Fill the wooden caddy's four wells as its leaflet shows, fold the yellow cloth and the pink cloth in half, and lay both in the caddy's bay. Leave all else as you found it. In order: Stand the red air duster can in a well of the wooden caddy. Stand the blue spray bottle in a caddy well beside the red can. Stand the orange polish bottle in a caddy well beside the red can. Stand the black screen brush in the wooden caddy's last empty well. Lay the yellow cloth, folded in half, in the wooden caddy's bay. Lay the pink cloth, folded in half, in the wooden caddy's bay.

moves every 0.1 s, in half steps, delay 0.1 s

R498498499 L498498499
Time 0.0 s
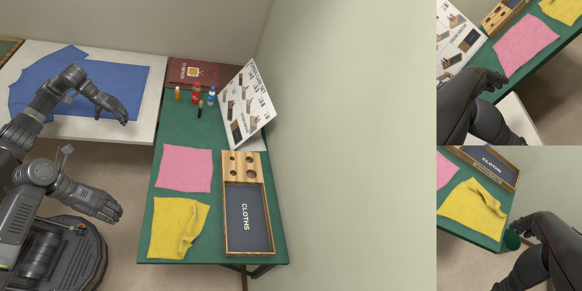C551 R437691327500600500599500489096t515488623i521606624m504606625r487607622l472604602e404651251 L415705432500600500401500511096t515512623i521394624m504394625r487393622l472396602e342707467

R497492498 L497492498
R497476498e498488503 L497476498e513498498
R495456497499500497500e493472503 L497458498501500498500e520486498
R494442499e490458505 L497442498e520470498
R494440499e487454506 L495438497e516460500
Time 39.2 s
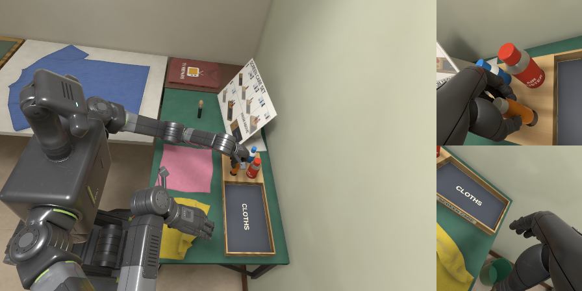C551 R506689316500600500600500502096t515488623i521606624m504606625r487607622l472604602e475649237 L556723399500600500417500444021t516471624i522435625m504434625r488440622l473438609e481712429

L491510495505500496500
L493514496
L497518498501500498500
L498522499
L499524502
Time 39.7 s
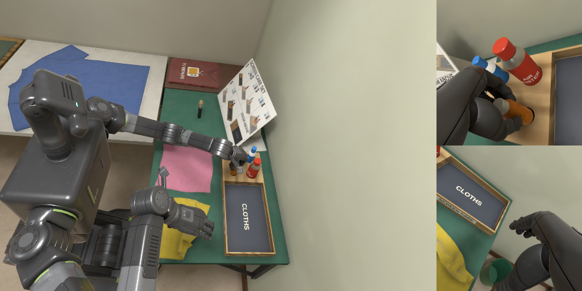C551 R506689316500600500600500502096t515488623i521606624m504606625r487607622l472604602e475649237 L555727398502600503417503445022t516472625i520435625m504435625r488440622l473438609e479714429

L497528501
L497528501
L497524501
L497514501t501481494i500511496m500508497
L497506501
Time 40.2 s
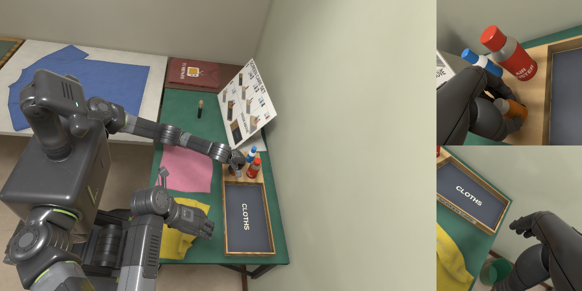C551 R506689316500600500600500502096t515488623i521606624m504606625r487607622l472604602e475649237 L555734399502600503417503444021t516472625i520435625m504435625r488440622l473438609e476717429

hold
hold
Lt500490498i500505499m501504499
L500498500t500501500i500501500m500501500
Li500499500m500499500r500499500l500499500
L498498499t500501500i500498500m500498500r500498500l500498500
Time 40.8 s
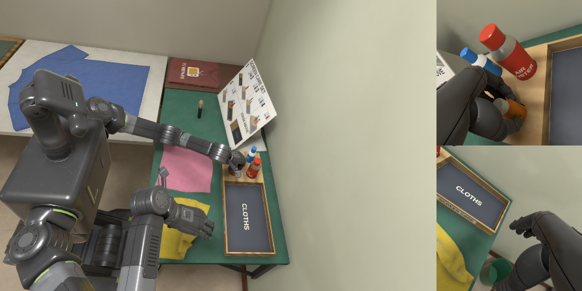C551 R506689316500600500600500502096t515488623i521606624m504606625r487607622l472604602e475649237 L556734399502600503417503444025t516473625i521434625m504434625r488440622l473438609e477717429

Lt500501500i500498500m500498500r500497500l500497500
L497494501t500502500i500497500m500497500r500496500l500496500
L497480501t500509500i500492500m500491500r500491500l500487500
L498458503t500511500i500489500m500488500r500485500l500485500
L495432509i500492500m500492500l500488500
L489414522t499505500r500491500l500493500
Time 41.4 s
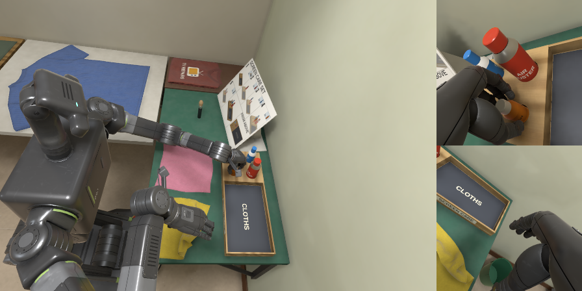C551 R506689316500600500600500502096t515488623i521606624m504606625r487607622l472604602e475649237 L555729399502600503417503445044t516482625i521424625m504423625r488427622l472423609e478715429

L476420551500502500500l500497500
L462442582e481480566
L453468605499504502500
L449482610499504502500
L449490610499504502500
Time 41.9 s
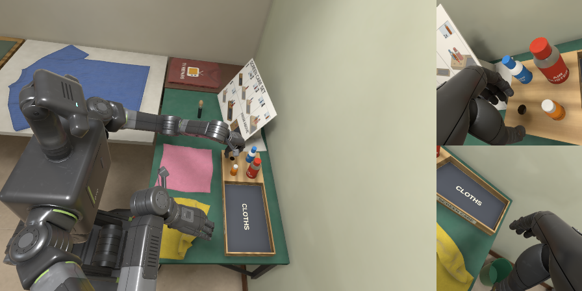C551 R506689316500600500600500502096t515488623i521606624m504606625r487607622l472604602e475649237 L548715415502600502416503446049t515486625i521422625m504421625r488421622l472419609e473711444

L449488610500504500500
L449488610500504500500
L449488610499504502500
L449490610499504502500
L450488608499504502500
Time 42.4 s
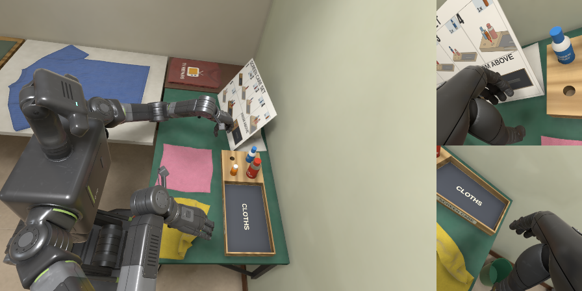C551 R506689316500600500600500502096t515488623i521606624m504606625r487607622l472604602e475649237 L536713442502600501414502449049t515486625i521422625m504421625r488421622l472419609e456710462

L450488608500504500500e418474562
L450488608500504500500
L449488610499504502500
L449488607499504502500
L449488607
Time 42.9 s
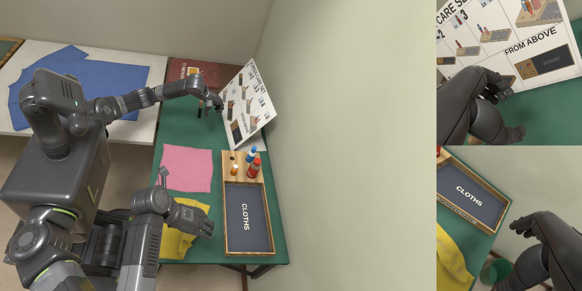C551 R506689316500600500600500502096t515488623i521606624m504606625r487607622l472604602e475649237 L524710469501600500412501452049t515486625i521422625m504421625r488421622l472419609e436703475

L450490605502504501500
L454498598
L461510586500504500500
L473522559499502502500
L486528531
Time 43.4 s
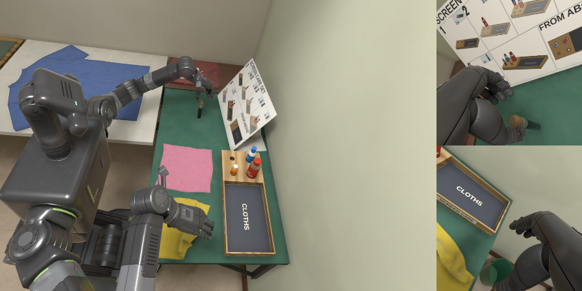C551 R506689316500600500600500502096t515488623i521606624m504606625r487607622l472604602e475649237 L514711493501600500411500455049t515486625i521422625m504421625r488421622l472419609e424702478

L495520509
hold
hold
L499498497
hold
hold
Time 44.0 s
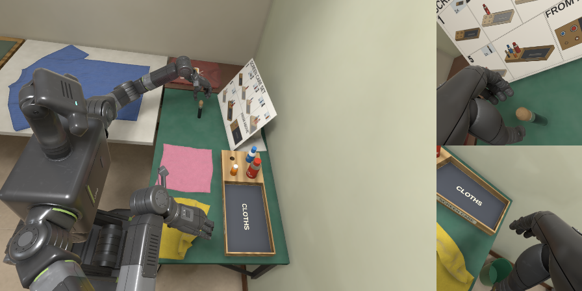C551 R506689316500600500600500502096t515488623i521606624m504606625r487607622l472604602e475649237 L513714496500600500411500455049t515486625i521422625m504421625r488421622l472419609e423704477

hold
L501498494
hold
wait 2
L501516498t500496500i500503500m500503500r500503500l500502500
L500536500t500494500i500505500m500505500r500505500l500504500
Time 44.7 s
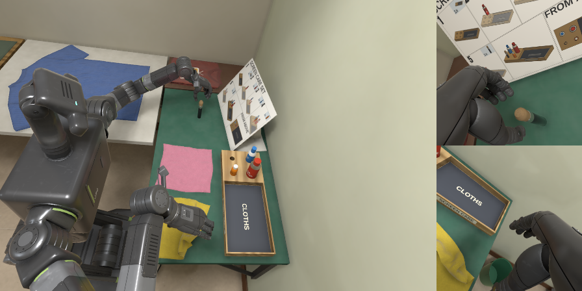C551 R506689316500600500600500502096t515488623i521606624m504606625r487607622l472604602e475649237 L513715495500600500411500455049t515485625i521422625m504422625r488421622l472419609e423704477

L500554500t500494500i500505500m500505500r500505500l500504500
L500558500t500494500i500505500m500505500r500506500l500504500
L499554497t500495500i500505500m500505500r500506500l500505500
L499544497t500495500i500505500m500505500r500506500
L499524497t500495500i500505500m500505500r500506500l500505500
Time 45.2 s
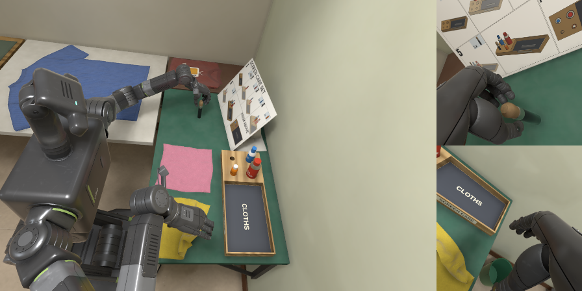C551 R506689316500600500600500502096t515488623i521606624m504606625r487607622l472604602e475649237 L513728496500600500411500455032t515477625i521430625m504430625r488430622l472426609e420711473

Lt500494500i500505500m500505500r500506500l500505500
Lt500494500i500505500m500505500r500506500l500505500
Lt500494500i500505500m500505500r500506500l500505500
L501498498t500494500i500505500m500505500r500506500l500506500
Lt500494500i500505500m500506500r500506500l500506500
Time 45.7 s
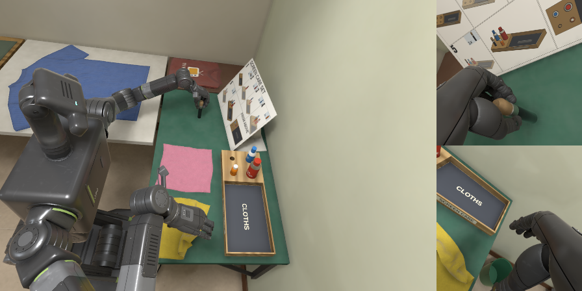C551 R506689316500600500600500502096t515488623i521606624m504606625r487607622l472604602e475649237 L513730496500600500411500455017t515469625i521437626m504437626r488439622l472433609e420711473

Lt500497499i500501500m500501500l500506500
Lt501490496i500504498m500502498l501506500
Lt501482494i500508497m501503498
Lt502478492i499511496m501506497
Lt501480493
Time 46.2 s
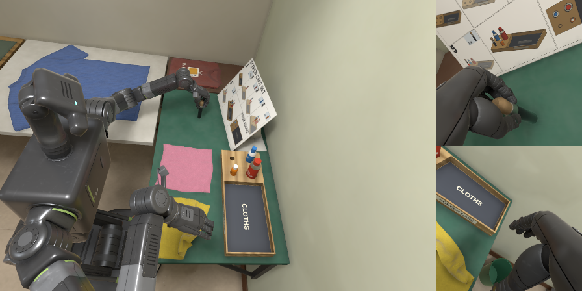C551 R506689316500600500600500502096t515488623i521606624m504606625r487607622l472604602e475649237 L513730496500600500411500455013t516466624i521438625m504438625r488444622l473442609e420711473

L499486497i499512496m500507497
L499468497
L501440494
L507416485500502500500
L520416463500506500500
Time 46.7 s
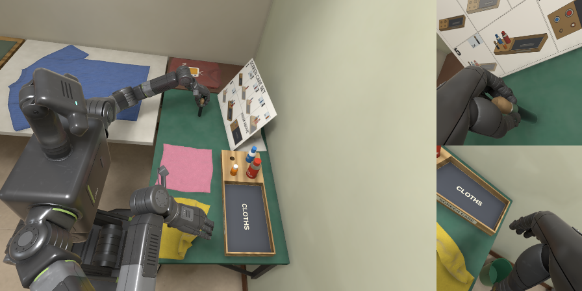C551 R506689316500600500600500502096t515488623i521606624m504606625r487607622l472604602e475649237 L513723495500600500411500455013t515466624i521438625m504438625r488444622l473442609e423707475

L537436431500510500500
L551464405500514500500
L559484395500516500500
L561492392501516498500e569510479
L561498392501516498500
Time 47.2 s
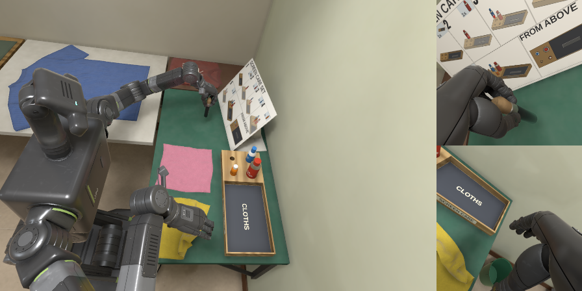C551 R506689316500600500600500502096t515488623i521606624m504606625r487607622l472604602e475649237 L524712476499600500407499464013t515466624i521438625m504438625r488444622l473442609e436703475

L559498391498516499500
L559496391500516500500
L559496391500516500500
L559496391500516500500
L558496393498516499500
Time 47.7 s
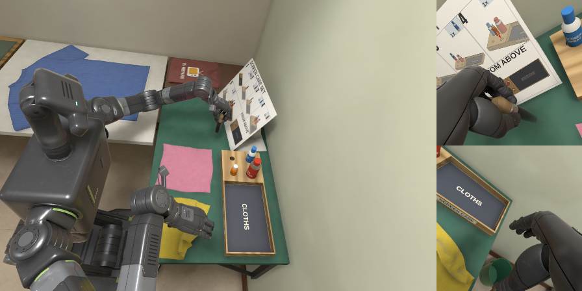C551 R506689316500600500600500502096t515488623i521606624m504606625r487607622l472604602e475649237 L539712450499600500403499477013t515466624i521438625m504438625r488444622l473442609e455706465

L559496391499516497500
L556498396501514498500
L553502401500514500500
L542506420498512499500
L526516446499508497500
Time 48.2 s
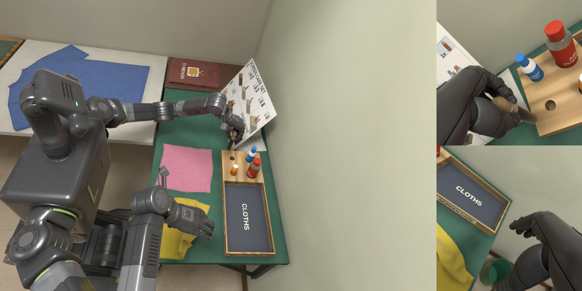C551 R506689316500600500600500502096t515488623i521606624m504606625r487607622l472604602e475649237 L553712425499600500401499490013t515466624i521438625m504438625r488444622l473442609e471707450

L512516472
L504510490500502500500
hold
hold
hold
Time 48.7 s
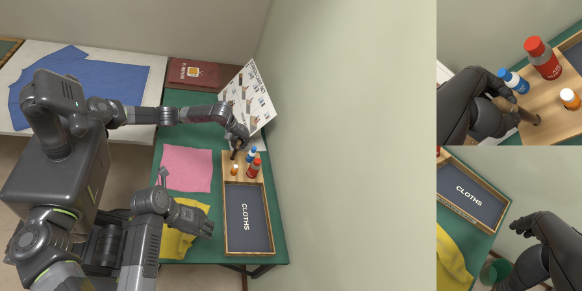C551 R506689316500600500600500502096t515488623i521606624m504606625r487607622l472604602e475649237 L556715420500600500400500493013t515466624i521438625m504438625r488444622l473442609e472708448

hold
Lt501482494
L496496502
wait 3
L494506499499500497500
L490514496497500493500
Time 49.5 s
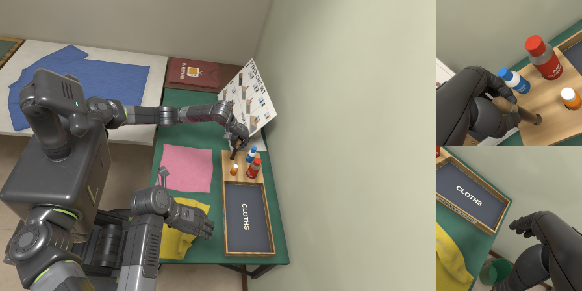C551 R506689316500600500600500502096t515488623i521606624m504606625r487607622l472604602e475649237 L556715420500600500400500493013t515466624i521438625m504438625r488444622l473442609e471708449

L490520496
L494522499
L498528499
L498532499
L498534499
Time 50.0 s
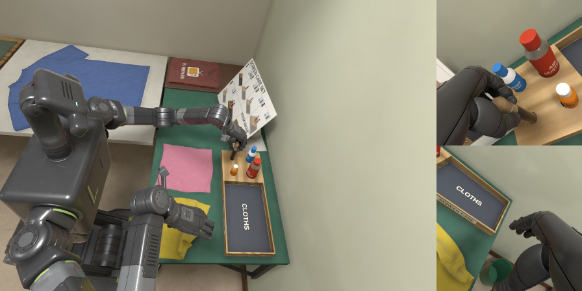C551 R506689316500600500600500502096t515488623i521606624m504606625r487607622l472604602e475649237 L555721420503600499400503492013t515466624i521438625m504438625r488444622l473442609e467712450

L498530499501500498500
L497518501
L497506501
hold
L498500499
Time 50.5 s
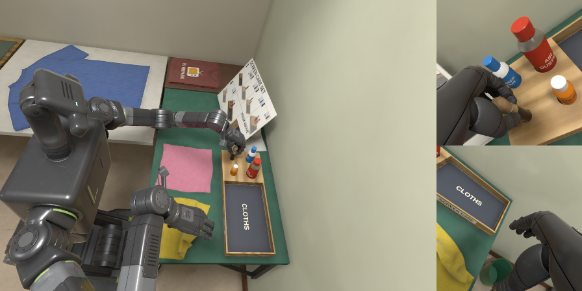C551 R506689316500600500600500502096t515488623i521606624m504606625r487607622l472604602e475649237 L555726420503600499400503493013t515466624i521438625m504438625r488444622l473442609e466714450

hold
R498502499 Lt500491497i500506498m500504498
R497506498 L498498499t501500500i500501500m500501500
R495512497 Lt500501500i500499500m500499500r500499500l500499500
R495512497503500499500 Lt500501500i500498500m500498500r500498500l500498500
R495514497 Lt500501500i500498500m500497500r500497500l500497500
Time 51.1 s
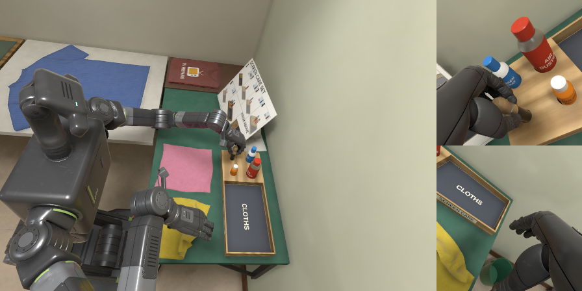C551 R506691316500600500600500502096t515488623i521606624m504606625r487607622l472604602e475650236 L555726420503600499400503492016t516468625i521437626m503437625r488443622l473442609e466714449

R496514495 Lt500502500i500497500m500497500r500496500l500496500
R496520495 L497488501t500510500i500492500m500492500r500489500l501491500
R496524495503498499500 L497474501t500514500i500487500m500488500r500484500l500486500
R494528494 L500448500t500517500i500484500m501484500r500481500l499484501
R493530493 L498426499t499515500i500487500m501486500l500484500
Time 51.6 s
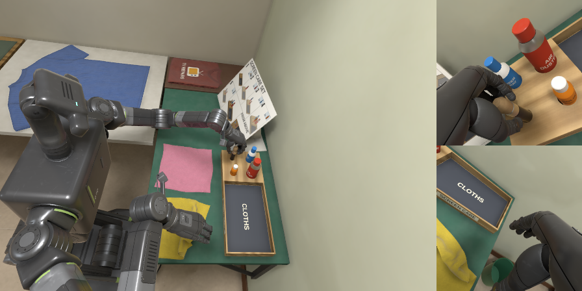C551 R505696315500600502600500502096t515488623i521606624m504606625r487607622l472604602e474654234 L554724420503600499400503492038t516479625i521426626m503426625r488429622l473429610e467713450

R493530493502500501500 L490410489m500492500r500489499
R493532493504500500500 L474410477m500497500l500492499
R493534493 L456430457497500501500r500496500
R494536491503498499500e488518486 L437468438
R493536493503498499500e488516486 L425500426496502502500
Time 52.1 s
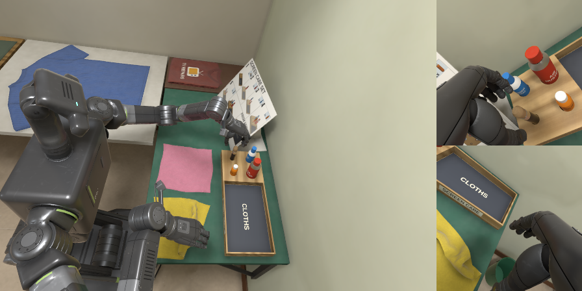C551 R504704313500600504600500502096t515488623i521606624m504606625r487607622l472604602e472659231 L549706414503600498400503492060t515491625i521416626m504416625r488415622l472413609e473707448

R494536491503498499500 L420516423496502502500e488528488
R493534493504500500500 L420520423e488510504
R493534493 L421522422496500502500e490490520
R494530494503500499500 L422522424495502501500e496476526
R494528494503498499500 L422522424495502501500e504470521
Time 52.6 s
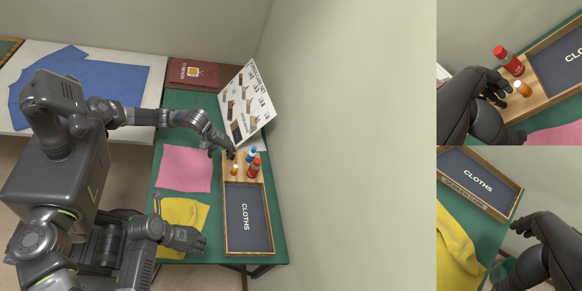C551 R503713311500600507600500503096t515488623i521606624m504606625r487607622l472604602e469664228 L530710395503600496400502493061t515491625i521416626m504416625r488415622l472413609e470708450

R493530496 L422522424496502502500e514468511
R494528494 L423520423496502502500e523464500
R496526495502500501500 L420522423496502502500e531464491
R496520495503500499500 L420522423496502502500e538464481
R497514498 L426524429496500502500e539466470
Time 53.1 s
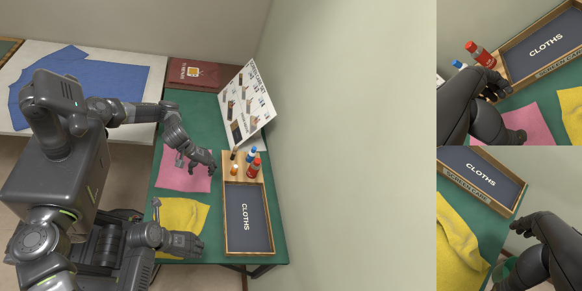C551 R502720310499600509600500504096t515488623i521606624m504606625r487607622l472604602e466668226 L511716376502600493400501495061t515491625i521416626m504416625r488415622l472413609e476700449

R497510498 L436528435495500501500e537472466
R497512498502500501500 L450534451e527478474
R497512498 L468534471e517480487
R498508499 L486524489e507484500
hold
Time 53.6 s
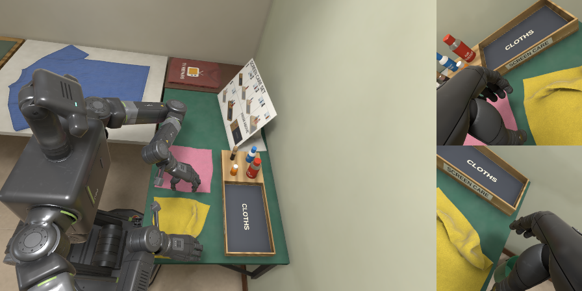C551 R501724309499599510600500504096t515488623i521606624m504606625r487607622l472604602e465669225 L499723364501600490400501495061t515491625i521416626m504416625r488415622l472413609e482695444

L499502502
hold
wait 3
R498498503
R497496505 L499500502
hold
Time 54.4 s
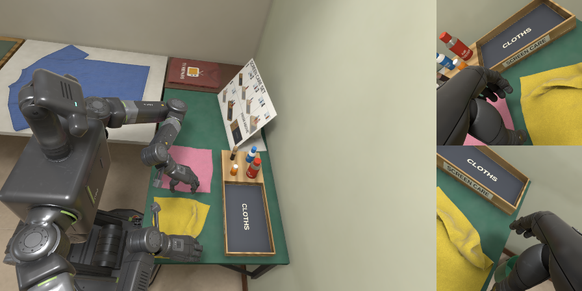C551 R501724310499599510600500504096t515488623i521606624m504606625r487607622l472604602e465670225 L499724364501600490400500495061t515491625i521416626m504416625r488415622l472413609e482694444

hold
R499498502 L499498502
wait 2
Lt500502500i499497500m500505498r500502500
Lt500508501i497490501m500519489r500516495l501507501
Lt501516500i496487500m501537470r501538477l503528495
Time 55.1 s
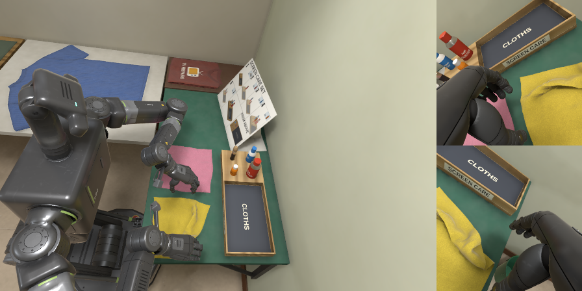C551 R501724310499599510600500504096t515488623i521606624m504606625r487607622l472604602e466669225 L499724364501600490400500495062t514494625i520411626m504423622r488420621l473415610e482694444

Lt500518498i495483498m502534456r502540458l507547473
Lm502519462r503526452l506539454
Lt500506498l503518460
Ll500501477
Lm500500498r500499497l500499494
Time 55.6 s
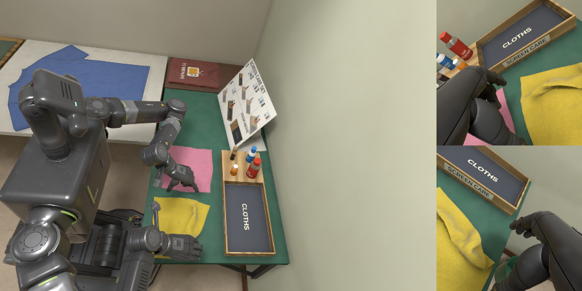C551 R501724310499599510600500504096t515488623i521606624m504606625r487607622l472604602e466669225 L499724364501600490400500495071t515512623i515395624m506456575r490460568l479462564e482694444

Lr500500498l501500498
Ll500500498
Ll500500498
Ri499500500m500493500r500499500
Ri497500500m500467494r500480501l501492504 Ll500499499
Ri495500500m501444473r501448487l503463506
Ri495500500m502449457r502437457l507439486
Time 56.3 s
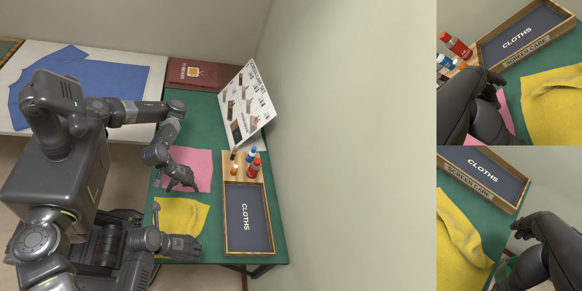C551 R501724310499599510600500504085t515488623i518605624m505572618r488583622l473592608e465669225 L499724364501600490400500495072t515512623i515395624m506456574r490460566l479461560e482694444

Rm501472460r502458447l506446460
Rm501492478r502486460l505473455
Rm501498492r501499487l501496473
Rm500499495r500500498l500500491
Rm500500496r500500498
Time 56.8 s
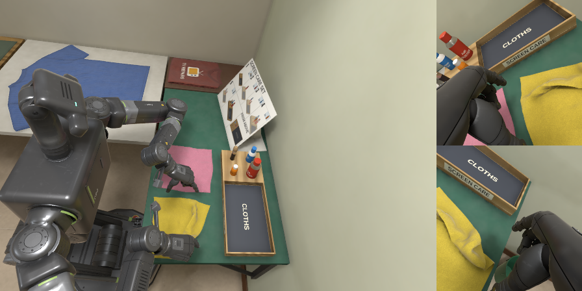C551 R501724310499599510600500504071t515488623i515605624m506543577r490540570l479539563e465669225 L499724364501600490400500495072t515512623i515395624m506456574r490460566l479461559e482694444

Rm500500497l500500498
hold
Rr500500498l500500498
Rr500500499l500500498
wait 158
R499504502502498504500t500505502i500489502 L496506500499502502500t500489502i500511502
R498512503506498509500t500511502i500484502 L494514499497502501500t500484502i500516502
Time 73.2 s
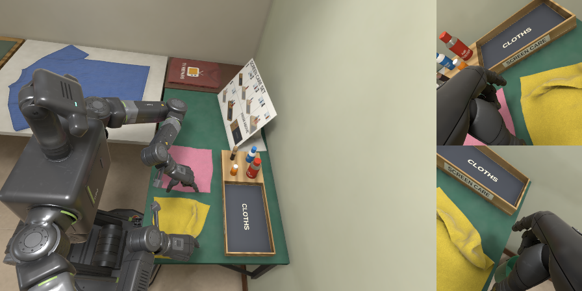C551 R501724310499599510600500504071t515488623i515605624m506543574r490540566l478539560e465670225 L499724364501600490400500495071t515512623i515395624m506456574r490460566l479461559e482695444

R498518503511498513500t500511501i500491501 L492524498496502500500t500490502i500509502m500500499
R497522505514498516500t500511500i500496500 L490528496496502500500t500499500i500500499m500501500
R499522506515498518500t500501500i500498500 L489530495496502500500t500498499i500502499
R499524506515498518500t500507501i500489500m500500498r500500498l501501498 L488528497496502500500t500499499i500502499
R499524506515498518500t499500500i500501500m500501500r499500500l501500500 L488530497496502500500t500496500i500503500
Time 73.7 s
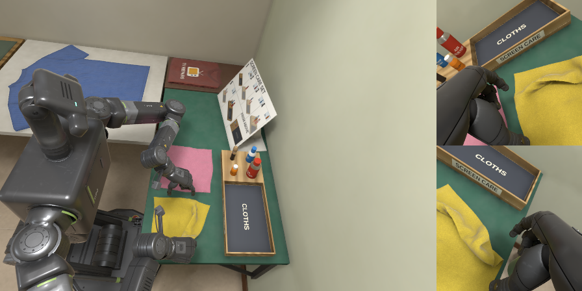C551 R501729311487597520599512507051t515500625i515591626m506543574r490540566l478539560e462672223 L497731363500599487400500497052t515499624i515408625m506457574r490460566l479461559e479699446

R500524504513498517500t500509500i500495500m500500499r500500499l500500499 L488530497496502500500t500495501i500507501m500499499
R499526506513498517500t500497499i500504500m500500501r500500501l500500501 L489532495494502499500t500498500i500501500m500499500
R498530508514498516500t500498500i500499500 L490534496495502501500
R497534512512498512500t500498500i500503500 L492538498e486514508
R498538515506498509500t500501500 L494540499497500501500e487514506
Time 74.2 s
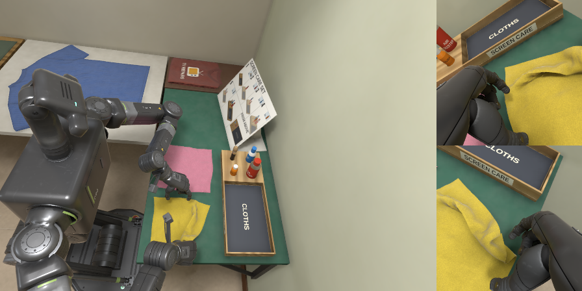C551 R500736313473591531596525511048t515502625i515588626m506544574r490540566l479539560e461675223 L494739362500599483400499498048t515496624i515411625m506456574r490460566l479461559e475704448

R500536516502500504500 L497536501498500499500
R498532515 L499532502
R499526513 L499526502
R499522509 L497520501
R499516506 L499514502
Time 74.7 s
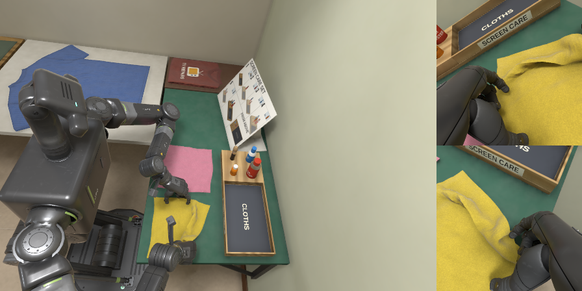C551 R500744317470590532595528512047t515504625i515590626m506544574r490540566l479539560e464679225 L494747361500598482400500499048t515496624i515410625m506456574r490460566l479461559e472707449

R498512503 L500510500
R499506502 L500506500
hold
hold
R509502496
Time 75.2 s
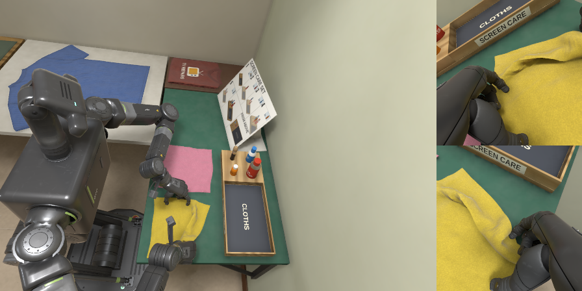C551 R500746317471590532596527511047t515504625i515589626m506544574r490540566l479539560e464680225 L494749361500598482400500499049t515497624i515410625m506456574r490460566l479461559e472708449

R520502491i500502499 Lt500499500
R531500484 Li500501501
R538500481i499505499
R541500478i499506500
R543500479 Lt500499501
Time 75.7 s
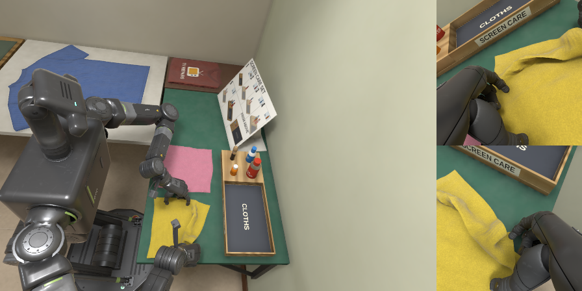C551 R506746314470590532595527512046t515504625i516587625m506544574r490540566l479539560e464679225 L494749361500598482400500499048t515497624i515410626m506456574r490460566l479461559e471708449

R543500479i499506500 L499502502
R543500479e506488501
R541500478i498507499 Lt500496500i500501500
R541500478i498507499 Lt500489500i500508500m500500498r500499498l500500498
R538500481 Lt501482499i501516500m500500497r500500497l501500497
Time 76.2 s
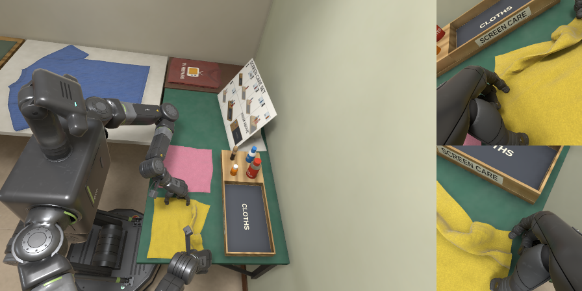C551 R516746309470590533595527512046t515504625i516588626m506544574r490540566l479539560e465677226 L494749361500598482400500499048t515496625i515410626m506456574r490460566l478461559e472708449

R532498482i498507499 L500500500t501480499i501518500m500500497
R521482489 L500490500t501485499i501512499m500500497r500500497l501499497
R505464496 L500474500t500490498i500510498m500500497r500500497
R481444505494502491500i500499500 L505454503503500499500t499506500i499497499m500501503r500500502l500500502e519476495
R456438511486504484500i501496501 L510442506504500500500t499514501i499489501r499499504l500500502e526466495
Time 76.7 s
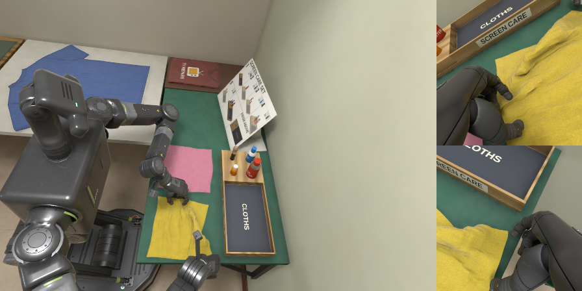C551 R521742306470590532596527511050t515504625i514595625m506544574r490540566l479539560e464674225 L494746361500598482400500499018t516475623i516428625m506456570r491460561l479460555e473706448

R438446516480504476500i501495501 L514440508507500500500t499519501i499483501m500500504e526464495
R430460518476506474500i501497500 L517446510507500500500t500514500i500487500r500500502l500500502e522466495
R430468518477506472500 L522450511507500500500
R436472517481506474500 L520456510507500500500t500503500
R449478514484504481500 L516466508l500501501
